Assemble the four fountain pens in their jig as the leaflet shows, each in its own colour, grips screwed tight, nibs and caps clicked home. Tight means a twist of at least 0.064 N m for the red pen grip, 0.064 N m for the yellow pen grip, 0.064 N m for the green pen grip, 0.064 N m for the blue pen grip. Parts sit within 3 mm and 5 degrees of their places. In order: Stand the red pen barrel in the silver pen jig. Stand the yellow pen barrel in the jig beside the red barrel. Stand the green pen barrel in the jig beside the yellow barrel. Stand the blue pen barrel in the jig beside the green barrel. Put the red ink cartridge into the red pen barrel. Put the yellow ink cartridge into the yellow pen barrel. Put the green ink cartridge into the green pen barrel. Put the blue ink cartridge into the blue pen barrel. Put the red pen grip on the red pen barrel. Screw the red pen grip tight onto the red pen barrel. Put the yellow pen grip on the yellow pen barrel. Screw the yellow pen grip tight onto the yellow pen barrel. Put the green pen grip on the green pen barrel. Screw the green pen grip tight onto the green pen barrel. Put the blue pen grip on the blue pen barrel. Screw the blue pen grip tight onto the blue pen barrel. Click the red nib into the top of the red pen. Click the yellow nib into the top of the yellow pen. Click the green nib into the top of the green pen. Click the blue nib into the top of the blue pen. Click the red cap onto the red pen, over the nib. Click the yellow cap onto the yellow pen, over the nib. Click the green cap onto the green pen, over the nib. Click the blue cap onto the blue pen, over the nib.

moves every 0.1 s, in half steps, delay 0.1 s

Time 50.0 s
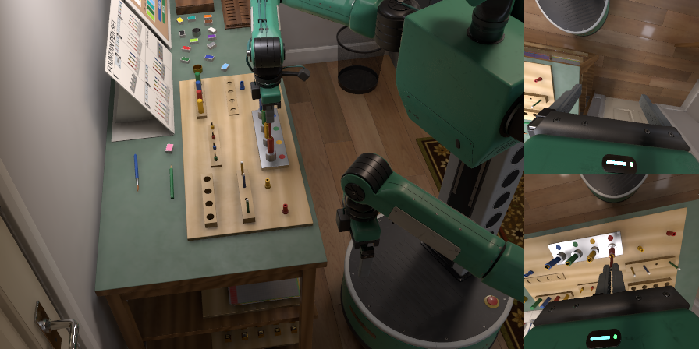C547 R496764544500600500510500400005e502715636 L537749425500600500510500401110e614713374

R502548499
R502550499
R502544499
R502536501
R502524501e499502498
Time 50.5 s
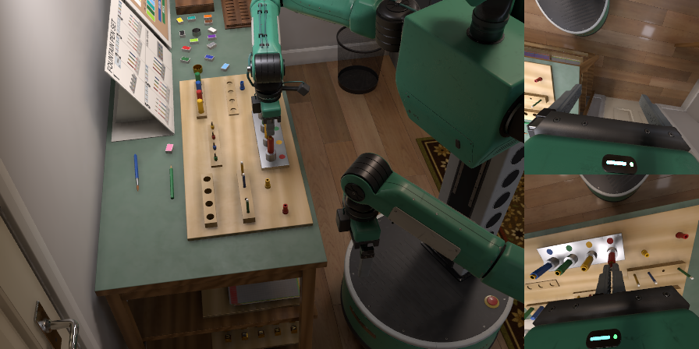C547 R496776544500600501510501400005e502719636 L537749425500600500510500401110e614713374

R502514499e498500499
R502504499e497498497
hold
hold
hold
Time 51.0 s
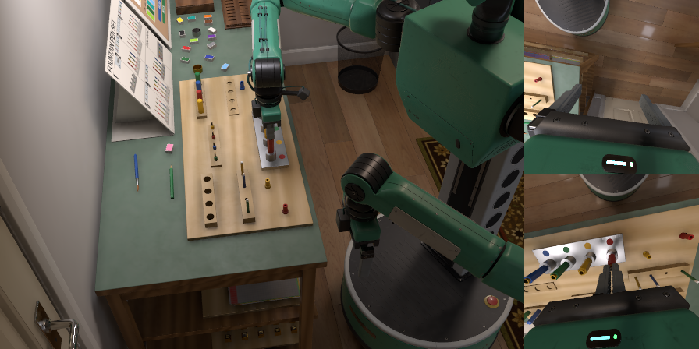C547 R496779544500600500510500400005e502719636 L537749425500600500510500401110e614713374

R502498499500500500512
hold
hold
hold
hold
R502488501
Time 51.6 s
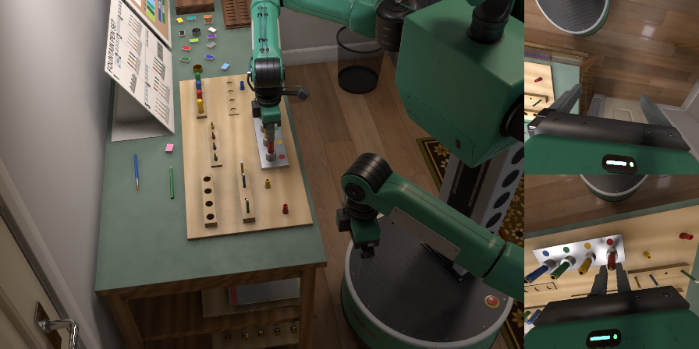C547 R495779544500600500510500400017e502719636 L537749425500600500510500401110e614713374

R499478496
R474482476
R447496455
R429514439
R426528436498500501500
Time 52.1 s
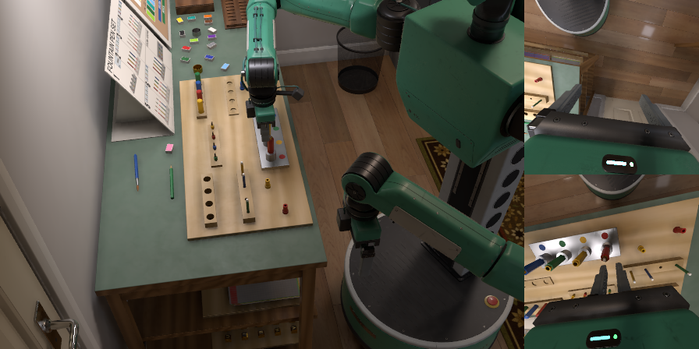C547 R490777539500600500510500400017e498719631 L538749425500600500510500401110e614713374

R439534447e469510444
R456532463499500502500
R478518481
R494506493
hold
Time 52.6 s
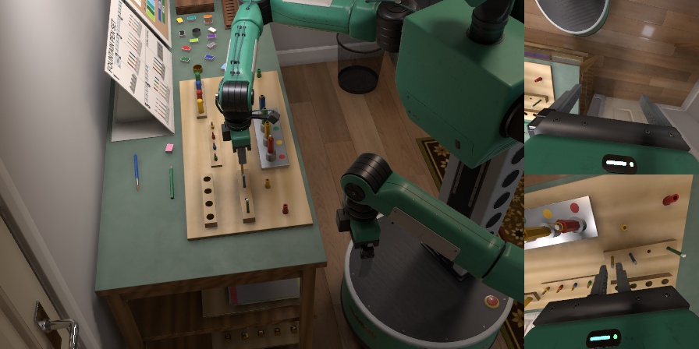C547 R476784527500600500509500400017e491722618 L537749425500600500510500401110e614713374

hold
R502508501
R501518502
R500514500
hold
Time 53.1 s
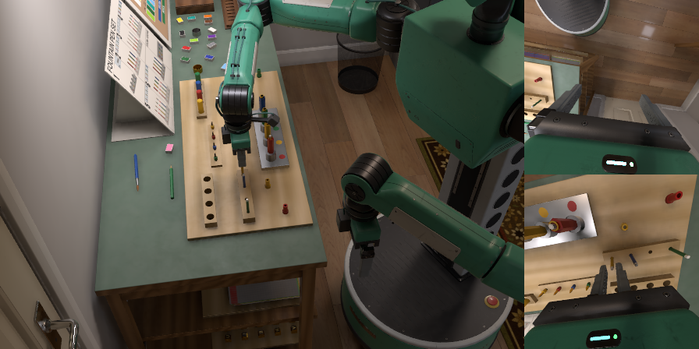C547 R475787527500600500509500400017e492722618 L537749425500600500510500401110e614713374

hold
hold
R502498501500500500483
hold
hold
hold
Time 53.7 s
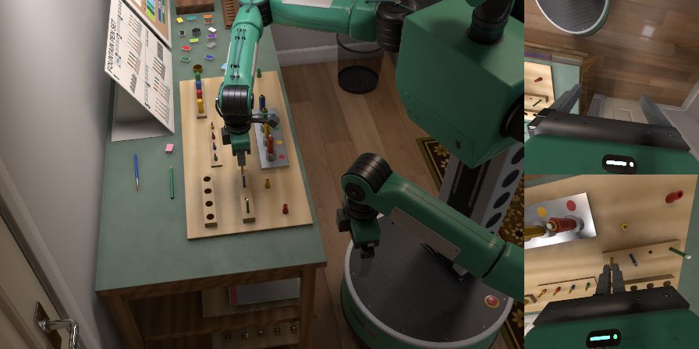C547 R475787527500600500510500400005e491723618 L537749425500600500510500401110e614713374

R502484499
R502458499
R507434509
R518422526
R528422546
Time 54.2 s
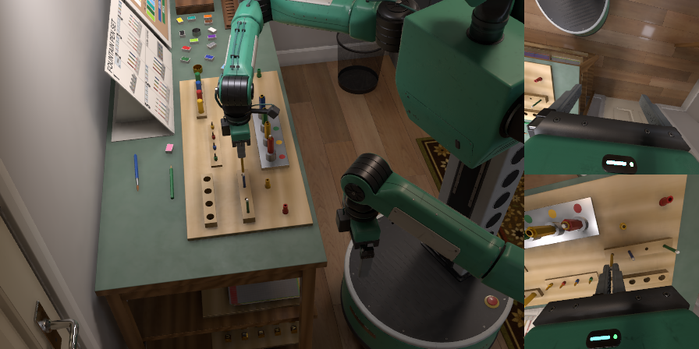C547 R476777528500600500510500400005e492720619 L537749425500600500510500401110e614713374

R539430562
R543436571
R544436575
R545444577
R548462582
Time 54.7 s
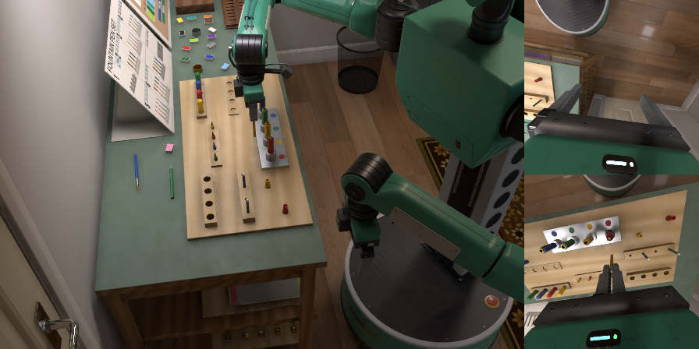C547 R486760545499600499510499400005e501715635 L537749425500600500510500401110e614713374

R544488573
R531522549
R517532524
R509520508
hold
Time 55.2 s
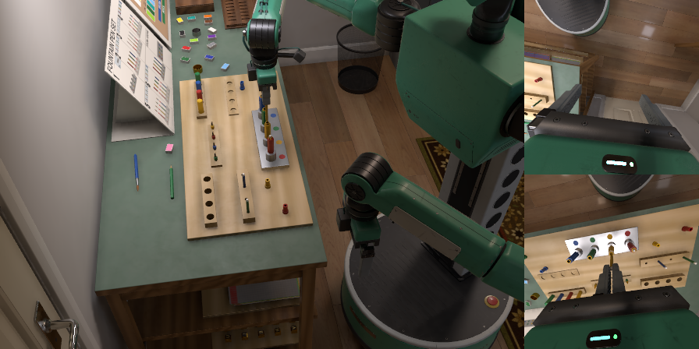C547 R494761559500600500510500400004e513715649 L537749425500600500510500401110e614713374

hold
R502496501
R502498501
R502502499
R502506499
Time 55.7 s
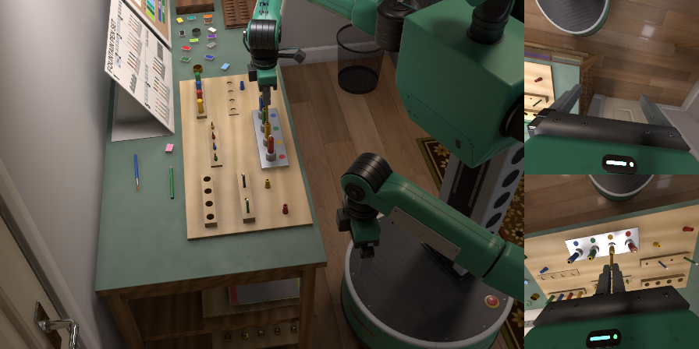C547 R494761559500600500510500400004e514715649 L537749425500600500510500401110e614713374

R502506499
R502506501
R502506501
hold
R502500499
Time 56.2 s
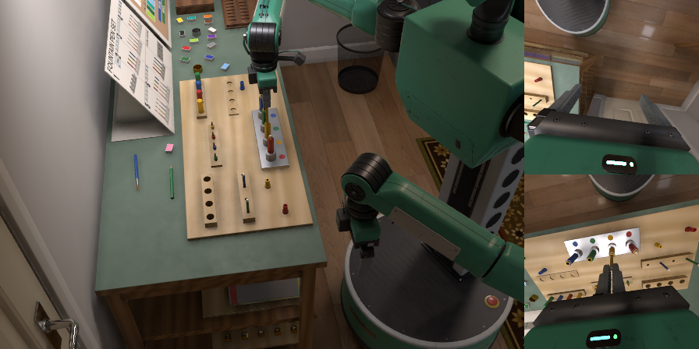C547 R494763559500600500510500400004e514715649 L537749425500600500510500401110e614713374

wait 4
R503498497
hold
hold
hold
R502516499
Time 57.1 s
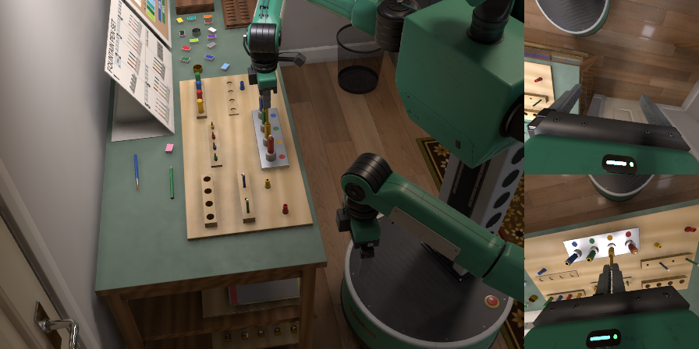C547 R494764559500600500510500400004e514715649 L537749425500600500510500401110e614713374

R502536499
R502548501e498504499
R502550501e498500499
R504544499e497504497
R504534499
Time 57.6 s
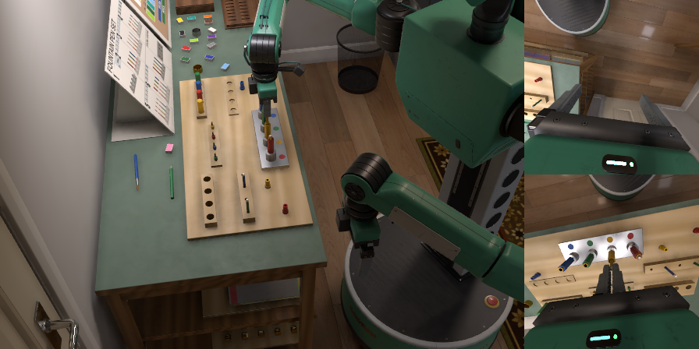C547 R494773559500600500510500400005e514716649 L537749425500600500510500401110e614713374

R502522499
R502514499
hold
R502500501
R502498501
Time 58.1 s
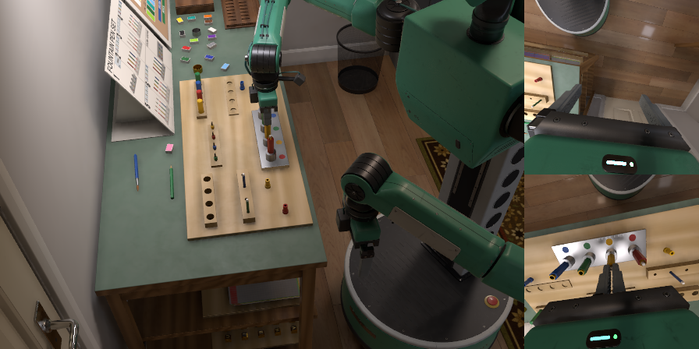C547 R494779558500600500510500400005e513717649 L537749425500600500510500401110e614713374

hold
R502498499500500500512
hold
hold
hold
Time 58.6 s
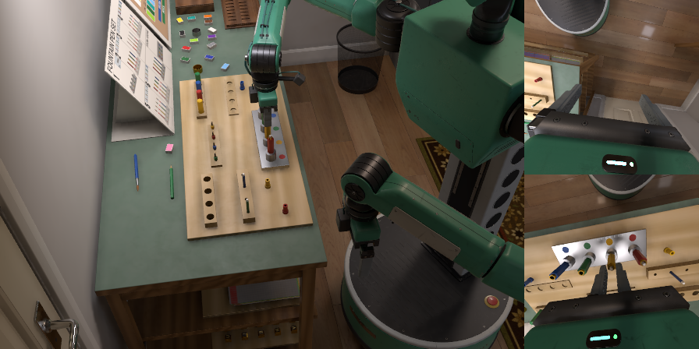C547 R494779559500600500510500400017e514717649 L537749425500600500510500401110e614713374

R502496499
R502486499
R503476495
R495476468
R488484435
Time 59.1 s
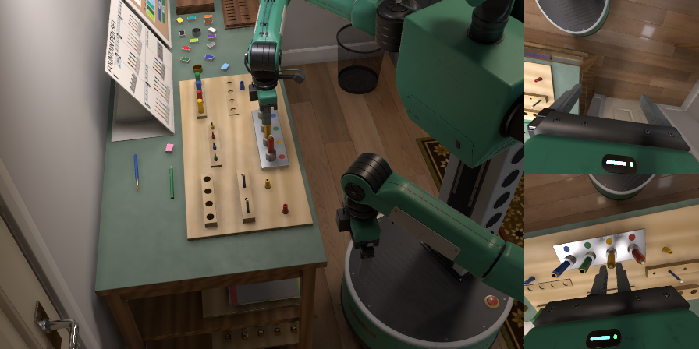C547 R494777558500600500509500400017e513717649 L537749425500600500510500401110e614713374

R481496412
R481506404
R482510401
R483510403e441504404
R481510404e449506400
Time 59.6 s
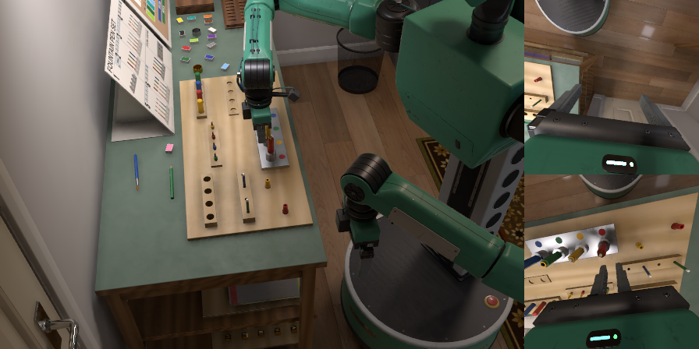C547 R489777536500600500509500400017e497719629 L537749425500600500510500401110e614713374

R481510404e456510404
R481512404e462510403
R481512404e469512405
R480510402e473510399
R482512407
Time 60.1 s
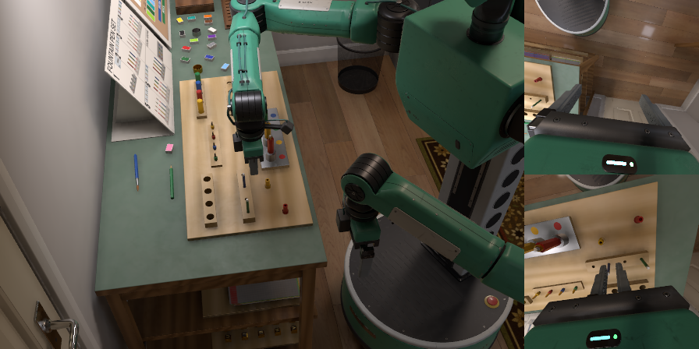C547 R483780511500600500509500400017e486721603 L537749425500600500510500401110e614713374

R485516425
R489520447
R495512474
R498502492
R501498502
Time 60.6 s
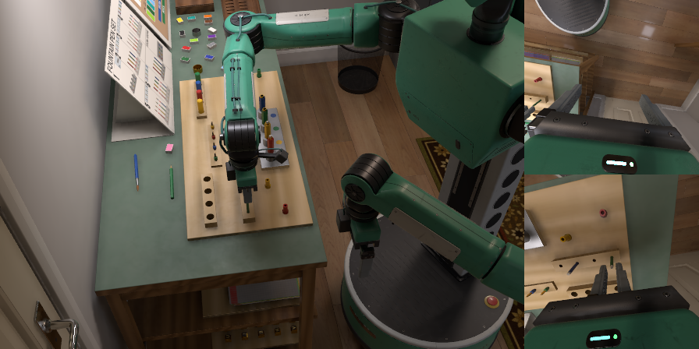C547 R479784493500600500510500400017e483724586 L537749425500600500510500401110e614713374

hold
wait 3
R501498502
hold
hold
hold
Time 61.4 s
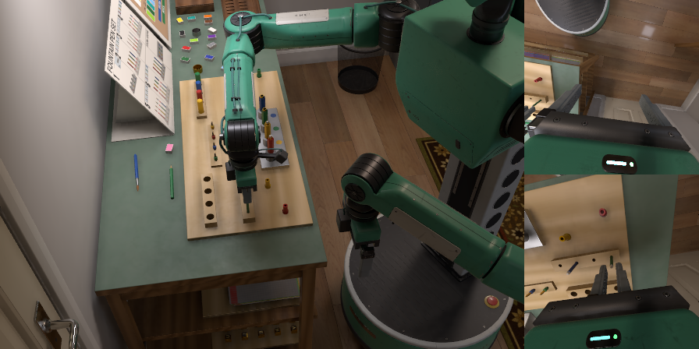C547 R479784493500600500510500400017e483724586 L537749425500600500510500401110e614713374

R502508501
R502518501
R501516502
hold
hold
hold
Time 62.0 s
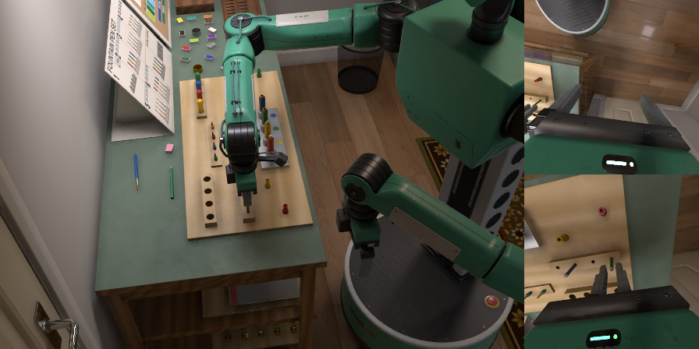C547 R479787493500600500510500400017e483725586 L537749425500600500510500401110e614713374

R502498501500500500483
hold
hold
hold
R502484501
R502458501
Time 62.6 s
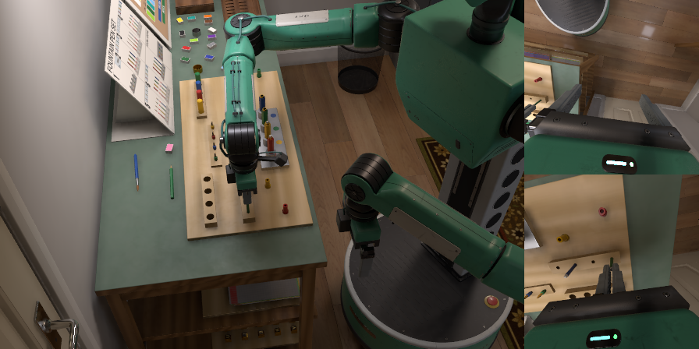C547 R479787493500600500510500400005e483725586 L537749425500600500510500401110e614713374

R503434510
R505422526
R510428549e504466545
R514448579e512474569
R515464598e519482588
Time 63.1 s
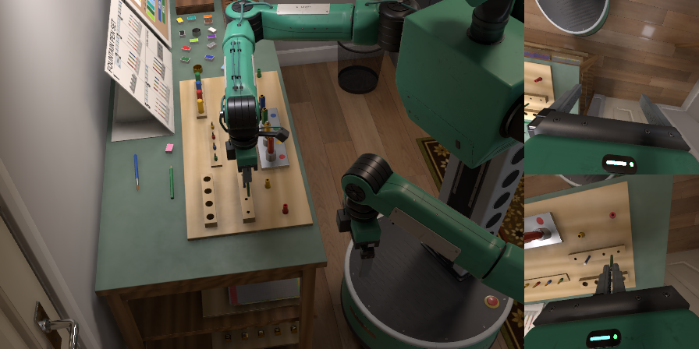C547 R480771501500600499510499400005e483718592 L537749425500600500510501401110e614713374

R517470603
R518470601
R520472600502500499500
R518470601
R517470601
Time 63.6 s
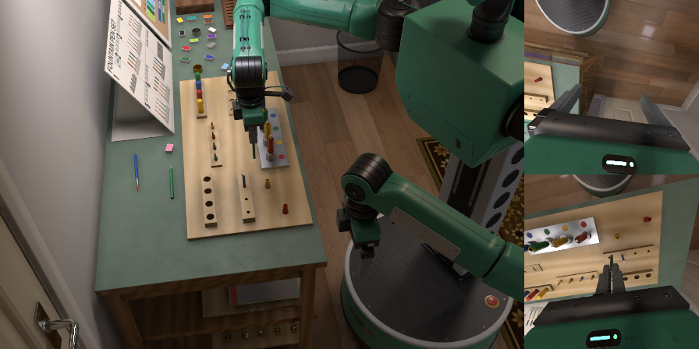C547 R485763527499600499510500400005e491715617 L537749425500600500510500401110e614713374

R517470601
R519470603
R518472601
R518472601
R518480601
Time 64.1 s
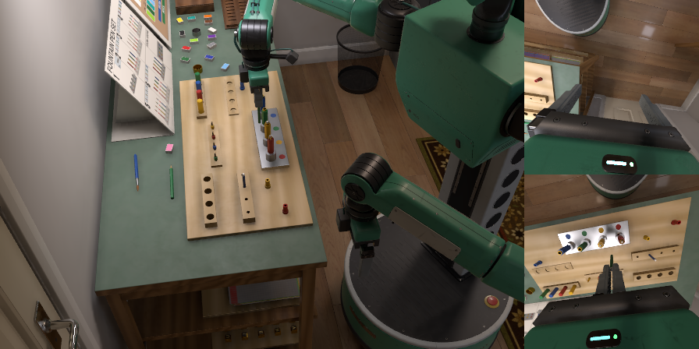C547 R489755554499600499510500400005e507713642 L537749425500600500510500401110e614713374

R518496601
R515518583
R509542545
R504544515
R502522501
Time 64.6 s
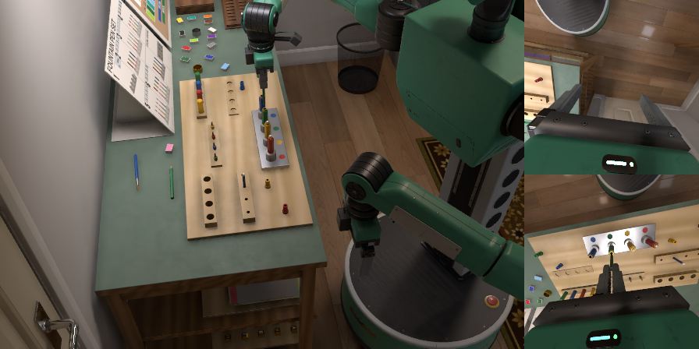C547 R492760574500600500510500400005e526713659 L538749425500600500510500401110e614713374

hold
hold
hold
hold
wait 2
R504498499
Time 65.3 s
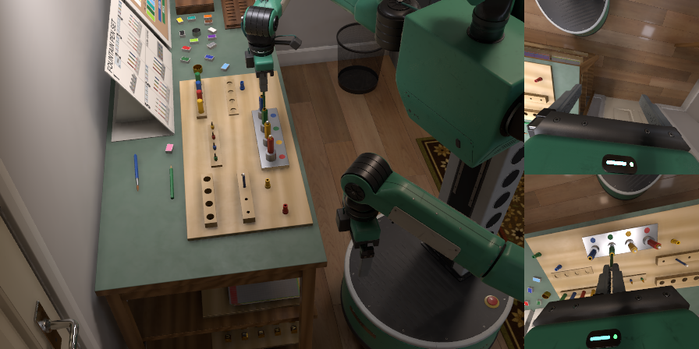C547 R492761574500600500510500400005e527714659 L537749425500600500510500401110e614713374

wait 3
R502500499
R502504499
R502506499
R502506499
R502506499
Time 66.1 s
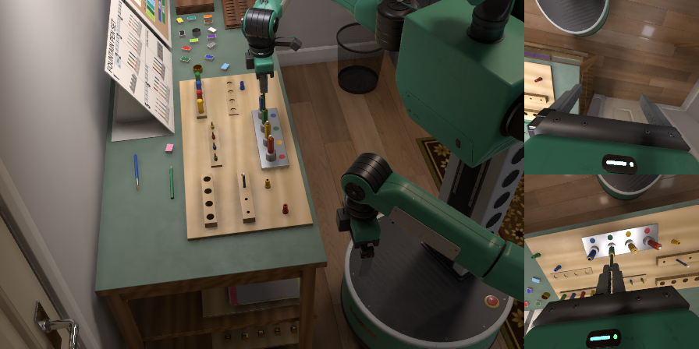C547 R492763574500600500510500400005e527714659 L537749425500600500510500401110e614713374

R502506499
hold
hold
hold
R504516499
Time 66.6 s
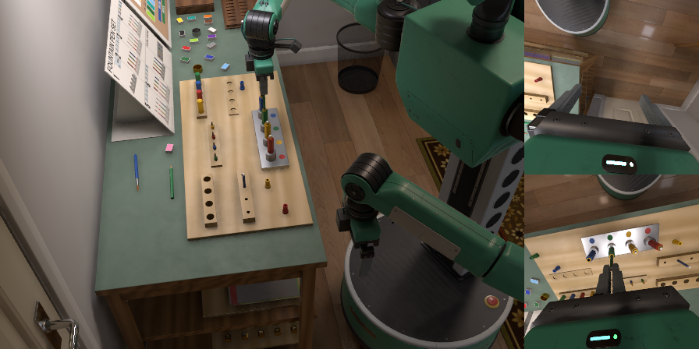C547 R492764574500600500510500400005e527714659 L537749425500600500510500401110e614713374

R504534499
R502548499
R502552499
R502544499
R504532499
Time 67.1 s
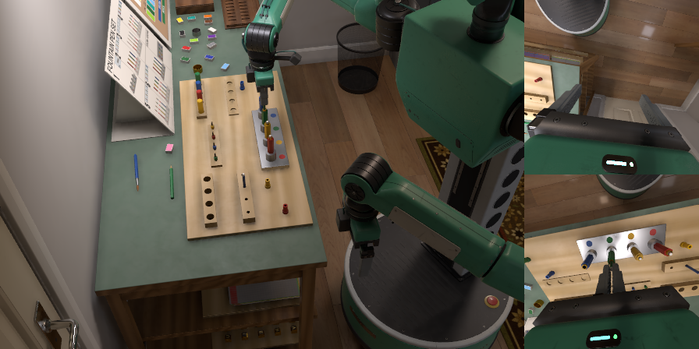C547 R492775573500600500510500400005e527714659 L537749425500600500510500401110e614713374

R502522499
R502512499
R502506499
hold
hold
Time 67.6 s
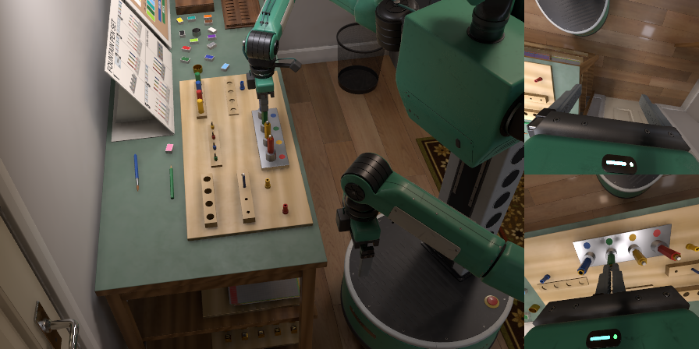C547 R492779574499600500510500400005e526715659 L537749425500600500510500401110e614713374

hold
R502498501500500500512
hold
hold
hold
R504490499
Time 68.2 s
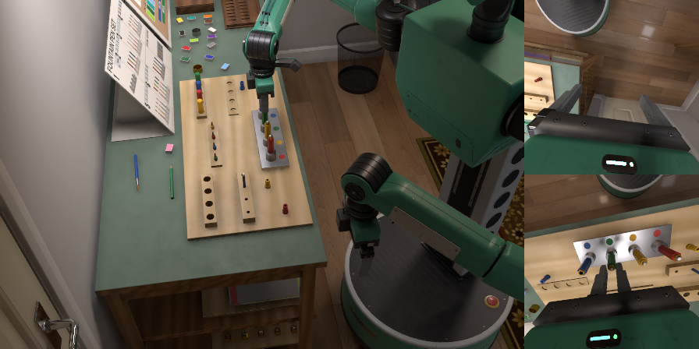C547 R492779574500600500510500400017e527715659 L537749425500600500510500401110e614713374

R504480499
R496476480
R487480448
R481490418
R476502403
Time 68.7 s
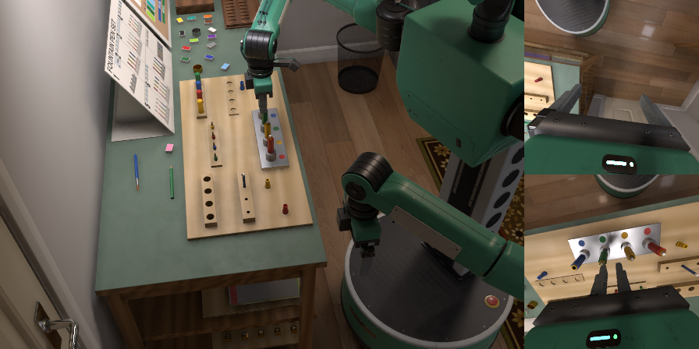C547 R490775567500600500510500400017e522715656 L538749425500600500510500401110e614713374

R475508399e411506413
R477512396e417502407
R475512397e425506405
R477514398e433508405
R475514399
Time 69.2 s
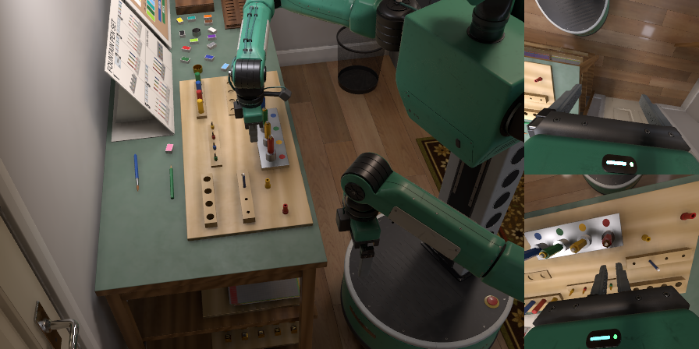C547 R483779540500600500509500400017e500718633 L537749425500600500510500401110e614713374

R475512397
R478516409
R484520430
R490518457
R497510482
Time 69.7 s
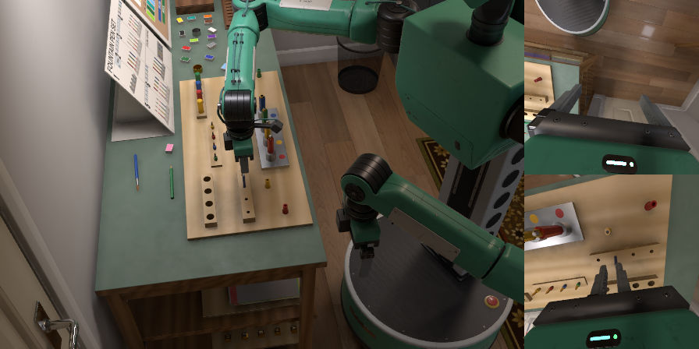C547 R477783517500600500509500400017e488721610 L537749425500600500510500401110e614713374

hold
hold
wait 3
R501498502
hold
hold
